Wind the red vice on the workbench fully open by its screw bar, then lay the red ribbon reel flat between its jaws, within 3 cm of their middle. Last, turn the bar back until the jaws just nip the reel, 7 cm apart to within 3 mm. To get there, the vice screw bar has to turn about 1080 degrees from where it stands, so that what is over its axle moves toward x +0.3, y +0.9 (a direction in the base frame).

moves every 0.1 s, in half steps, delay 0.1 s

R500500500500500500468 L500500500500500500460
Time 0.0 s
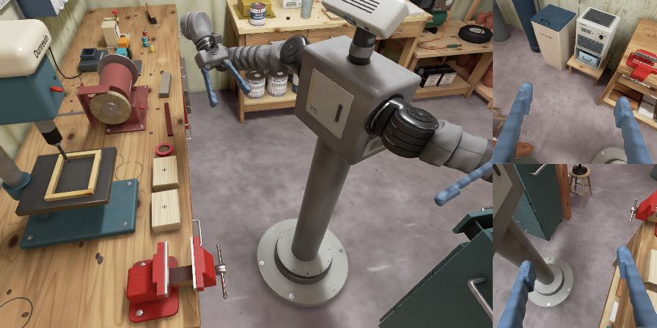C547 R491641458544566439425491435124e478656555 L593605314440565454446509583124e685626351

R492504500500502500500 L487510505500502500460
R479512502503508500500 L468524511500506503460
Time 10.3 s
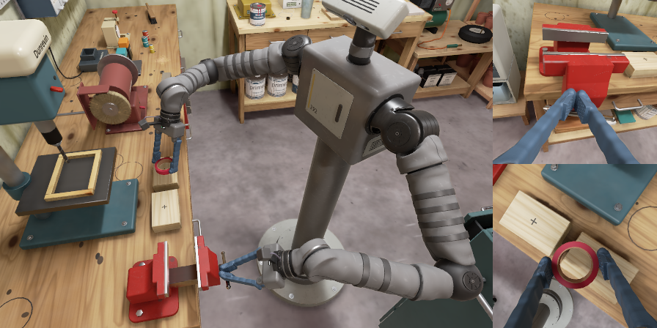C547 R432689427478592468420502560068e464654526 L485696335412546509510499600000e625673323

R528480407500522500500e476444413 L508608491
R528480407500522500500e479440410 L507612522
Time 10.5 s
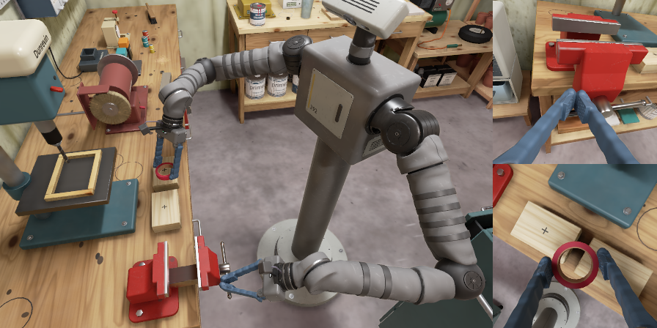C547 R434688420476592470425502566068e461649519 L485702331411545509510499600000e627674324

R527480408500524500500e486438409 L503596554
R527480408499524501500e491440406 L502576581
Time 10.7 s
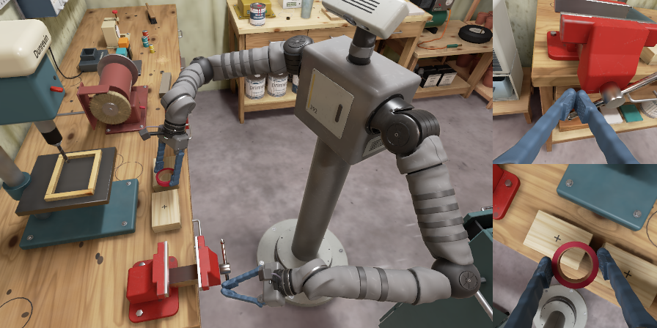C547 R437686412474592472429502570068e459645511 L486711332411545508509500600000e627677327

R527480408499524501500e497444402 L498546598
R528480409497524500500e504448401 L494516605
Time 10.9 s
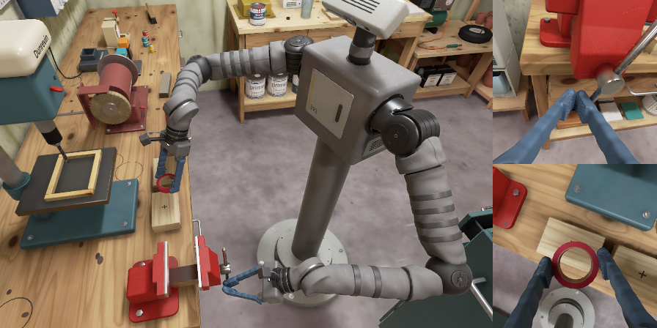C547 R439685404472592474434502575068e458639503 L486718337412546508509500600000e627683331

R528480409499526499500e511450399 L492486607
R530478411497528497500e516450399 L490452594
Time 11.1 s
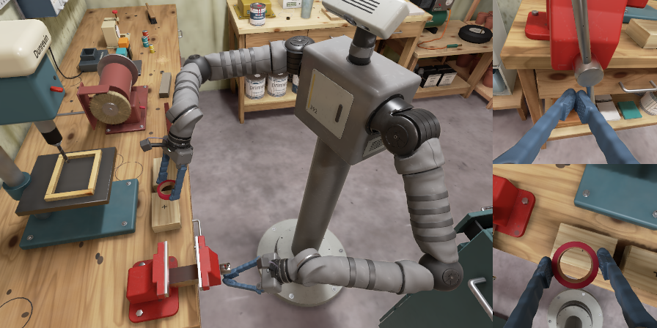C547 R441683396470592476440502580068e458635495 L486720345412546507508500600000e627688336

R530478408496528499500e522458398 L492426574
R531478409494530497500e528458401 L495408553
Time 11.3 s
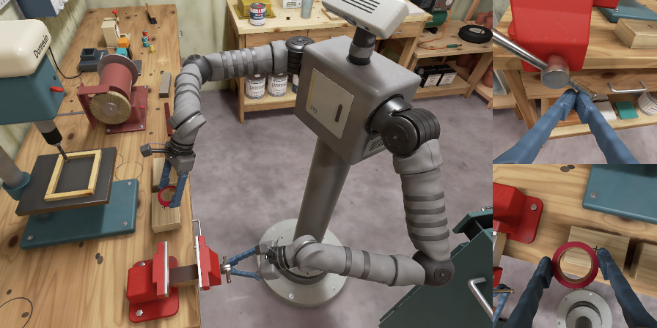C547 R444681389469592478446502584068e460631486 L485717353412547506507500600000e625693339

R530480411494528497500e534462401 L500398521
R531482409494528497500 L502396491
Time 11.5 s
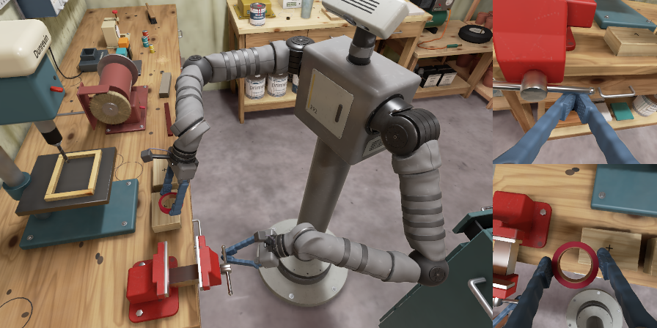C547 R446680381468592479454504589068e462627478 L484710358412547507508500600000e623693339

R531486409496524499500 L501400460
R530490408496520499500 L500410432
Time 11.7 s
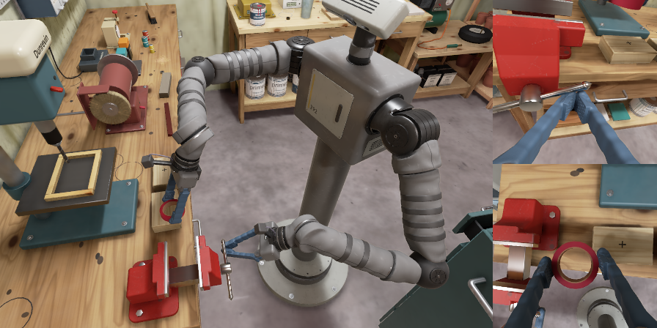C547 R449678373467592481462505592068e465624469 L485703359412548507508499600000e622691337

R528496409497516500500e558482404 L501436409
R528500412497512500500e562484408 L502464394
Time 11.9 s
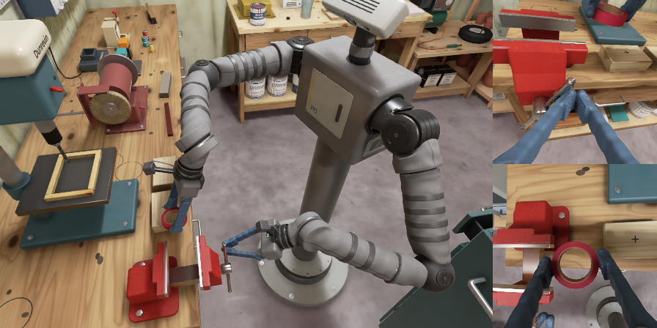C547 R451677366466592482468507594068e470623461 L485696355412548508508499600000e621686332

R526502418497510500500 L505496394
R523500424497508500500 L507522403
